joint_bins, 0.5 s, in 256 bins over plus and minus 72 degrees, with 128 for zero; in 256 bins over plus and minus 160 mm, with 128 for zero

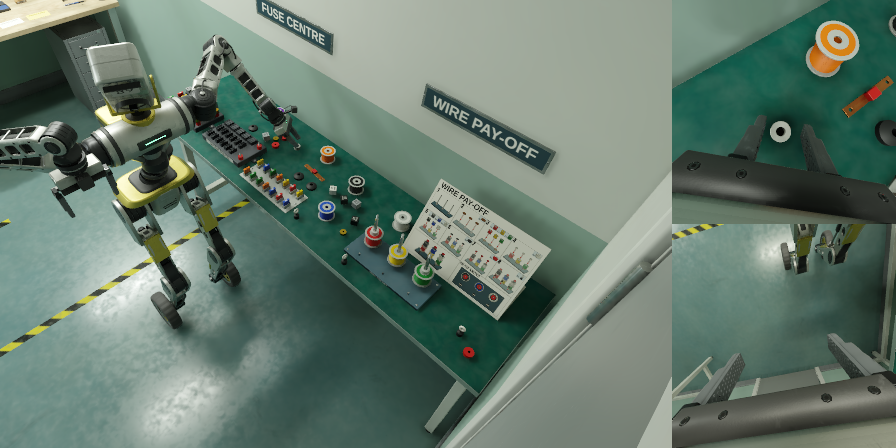R joints -4 128 40 111 -42 102 -138, 296 -274 437, 0 0 -100, 0 100 0, 110. L joints 73 138 -126 115 -149 14 63, 108 602 44, 44 37 -82, 64 -77 0, 46. Torso joints 427. Base. Camera 1286 -407 1315, -43 48 -77, 71 71 4

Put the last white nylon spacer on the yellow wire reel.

128 128 128 128 128 128 128 255 134 127 123 125 126 128 127 108 128 128 128 128
